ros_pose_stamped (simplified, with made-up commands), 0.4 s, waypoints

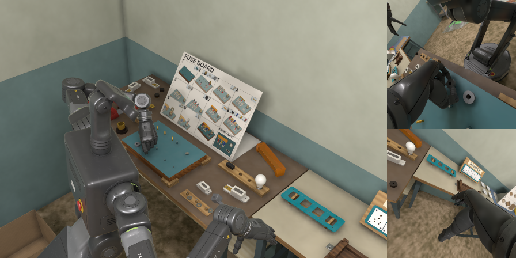R 361 -408 173, 0 0 -100, 100 1 0, 96, tips 15 -12 123, 21 106 124, 4 106 125, -13 107 122, -28 104 102. L 284 300 44, 0 0 -100, 26 97 0, 11, tips 18 -29 106, 17 -65 108, 6 -44 65, -10 -42 57, -22 -41 52. Base. Camera -190 -1042 1272, 37 69 -62, 89 -46 1
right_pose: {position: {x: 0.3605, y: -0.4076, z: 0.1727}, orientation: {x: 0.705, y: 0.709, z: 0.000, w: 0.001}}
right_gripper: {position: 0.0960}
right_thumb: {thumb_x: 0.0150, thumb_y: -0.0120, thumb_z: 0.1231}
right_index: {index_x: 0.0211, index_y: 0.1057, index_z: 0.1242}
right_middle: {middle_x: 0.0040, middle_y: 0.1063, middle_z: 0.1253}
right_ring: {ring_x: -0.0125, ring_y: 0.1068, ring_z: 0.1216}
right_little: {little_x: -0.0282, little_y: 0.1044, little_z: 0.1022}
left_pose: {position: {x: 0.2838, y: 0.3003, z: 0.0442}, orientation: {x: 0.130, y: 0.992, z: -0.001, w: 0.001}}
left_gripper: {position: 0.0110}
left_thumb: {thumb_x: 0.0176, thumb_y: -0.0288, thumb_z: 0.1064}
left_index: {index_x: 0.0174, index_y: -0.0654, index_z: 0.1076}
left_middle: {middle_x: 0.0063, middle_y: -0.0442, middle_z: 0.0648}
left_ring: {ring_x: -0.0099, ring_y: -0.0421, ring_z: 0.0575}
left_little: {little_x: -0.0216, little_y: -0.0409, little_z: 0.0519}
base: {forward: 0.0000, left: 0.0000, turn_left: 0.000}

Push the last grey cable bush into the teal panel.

right_pose: {position: {x: 0.3603, y: -0.4077, z: 0.1728}, orientation: {x: 0.705, y: 0.709, z: 0.000, w: 0.002}}
right_thumb: {thumb_x: 0.0149, thumb_y: -0.0119, thumb_z: 0.1231}
right_index: {index_x: 0.0211, index_y: 0.1056, index_z: 0.1243}
right_middle: {middle_x: 0.0039, middle_y: 0.1062, middle_z: 0.1253}
right_ring: {ring_x: -0.0126, ring_y: 0.1067, ring_z: 0.1216}
right_little: {little_x: -0.0282, little_y: 0.1043, little_z: 0.1022}
left_pose: {position: {x: 0.2837, y: 0.2995, z: 0.0342}, orientation: {x: 0.130, y: 0.992, z: -0.001, w: 0.001}}
left_gripper: {position: 0.0000}
left_thumb: {thumb_x: 0.0177, thumb_y: -0.0319, thumb_z: 0.1054}
left_index: {index_x: 0.0176, index_y: -0.0623, index_z: 0.1064}
left_middle: {middle_x: 0.0063, middle_y: -0.0442, middle_z: 0.0649}
left_ring: {ring_x: -0.0101, ring_y: -0.0421, ring_z: 0.0570}
left_little: {little_x: -0.0212, little_y: -0.0409, little_z: 0.0518}
base: {forward: 0.0002, left: 0.0000, turn_left: 0.000}
